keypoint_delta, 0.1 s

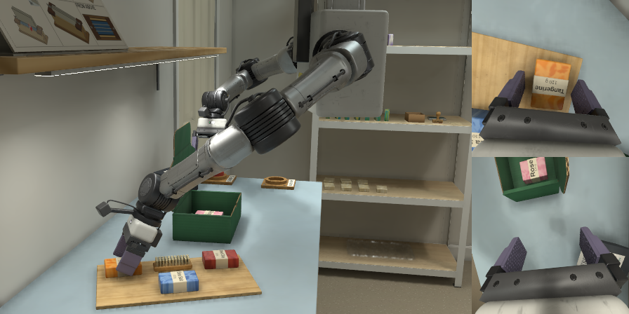R -77 349 1750, -7 87 -49, -99 0 13, 94. L -244 487 1162, -45 88 -13, -28 0 96, 82. Base. Camera 524, 0 21 98, 100 -2 0

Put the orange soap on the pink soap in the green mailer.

R500500500 L501504500 B500500500
